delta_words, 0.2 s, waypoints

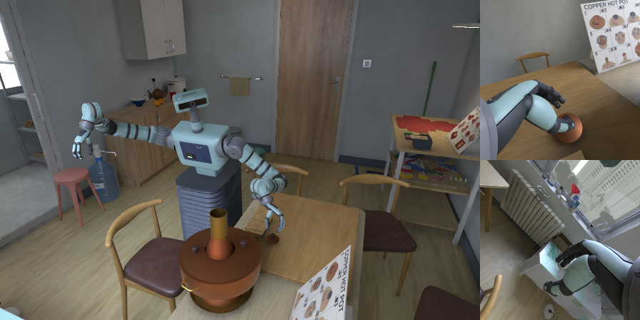R -707 525 1222, 0 100 0, -38 0 -93, 41, tips 13 12 104, 18 66 106, 3 66 105. L 136 826 1064, -20 82 -54, -94 0 35, 34, tips 12 -16 105, 18 -63 106, 4 -63 105. Base. Camera 1658, -1 42 91, 100 1 0

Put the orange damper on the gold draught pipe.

R right 0 open 1t500500500i500500500m500500500 L down 1 near 1t500500500i500500500m500500500 B500500500
